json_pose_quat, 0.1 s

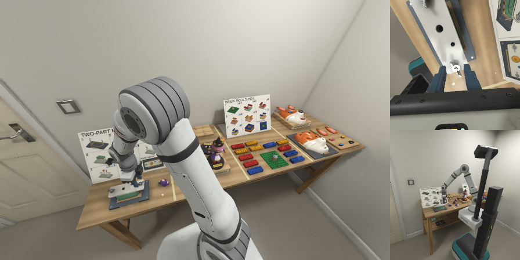R 428 258 108, 0 0 -100, 92 -39 0, 34. Base. Camera 3 118 715, 72 -29 -63, -37 -93 0
{"arm": {"position": [0.428, 0.258, 0.108], "rotation": [0.001, -0.834, -0.551, 0.002], "gripper": 0.034}, "base": [0.000, 0.000, 0.000]}

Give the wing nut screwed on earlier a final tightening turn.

{"arm": {"position": [0.429, 0.274, 0.120], "rotation": [0.000, -0.729, -0.685, 0.002]}, "base": [0.000, 0.000, 0.001]}
